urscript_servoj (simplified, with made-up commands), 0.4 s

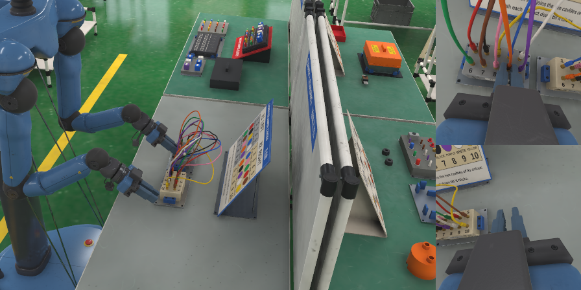R joints -2 -15 139 -2 -69 2, 485 -208 118, 82 0 -58, 0 -100 -1, 15. L joints -17 -13 131 -13 -69 15, 492 142 73, 77 -1 -64, -1 -100 0, 9. Torso joints 597. Base. Camera 775 -1436 1189, -6 83 -56, 99 11 6
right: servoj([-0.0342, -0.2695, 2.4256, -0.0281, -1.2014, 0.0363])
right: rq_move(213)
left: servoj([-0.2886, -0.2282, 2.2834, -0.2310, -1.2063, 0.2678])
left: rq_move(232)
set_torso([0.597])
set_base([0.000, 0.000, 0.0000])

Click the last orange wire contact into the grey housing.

right: servoj([-0.0349, -0.2677, 2.4259, -0.0286, -1.2030, 0.0370])
right: rq_move(104)
left: servoj([-0.2885, -0.2253, 2.2745, -0.2291, -1.2141, 0.2674])
left: rq_move(255)
set_torso([0.596])
set_base([0.000, 0.000, -0.0001])
